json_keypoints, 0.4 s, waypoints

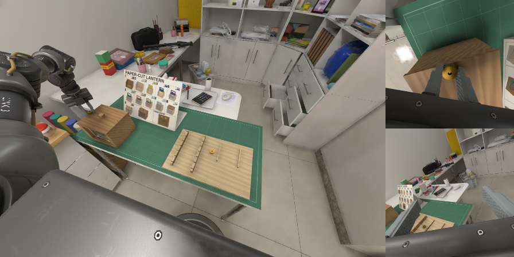R 414 -437 383, 83 56 -7, 54 -83 -15, 110. L 458 744 158, 0 0 -100, 85 -53 0, 24. Base. Head 18 49. Camera 124 25 643, 62 20 -76, 31 -95 0
{"right": {"points": [314.4, -504.0, 391.9, 378.6, -383.6, 393.0, 449.0, -491.2, 374.0]}, "left": {"points": [458.2, 744.3, 277.9, 477.0, 732.5, 158.0, 439.5, 756.0, 157.9]}, "base": [0.0, 0.0, 0.000], "head": [0.317, 0.861]}

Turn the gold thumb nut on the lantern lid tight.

{"right": {"points": [314.1, -505.1, 391.4, 378.3, -384.7, 392.6, 448.7, -492.3, 373.5]}, "left": {"points": [457.9, 743.8, 278.8, 458.3, 733.6, 158.8, 457.6, 753.8, 158.8]}, "head": [0.316, 0.861]}
